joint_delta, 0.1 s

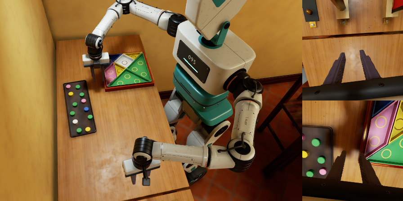R joints 91 67 -98 103 -91 83 -34, 439 -358 76, -1 0 -100, -94 33 1, 36. L joints 97 40 -100 81 -84 85 -64, 540 250 118, 0 0 -100, 97 -24 0, 40. Torso joints 371. Base. Camera 763 540 1096, -38 -49 -79, -84 53 8

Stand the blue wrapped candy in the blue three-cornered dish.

R495410512429507504519500 L500500500500501500499500 B500500500
